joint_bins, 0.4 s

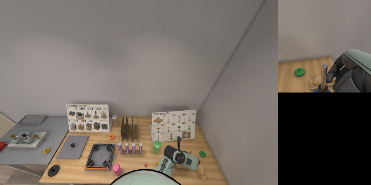R joints 27 -11 117 -34 -77 96, 419 -297 163, 47 -18 -86, -40 -91 -3, 18, tips 22 30 128, 23 82 131, 8 52 88, -13 48 78. Torso joints 751. Head 9 40. Camera 114 13 979, 76 12 -64, 16 -99 0

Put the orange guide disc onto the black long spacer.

129 132 174 140 94 87 70 127 123 130 127 133 130 128 128 128 128 128 129 128 128 128
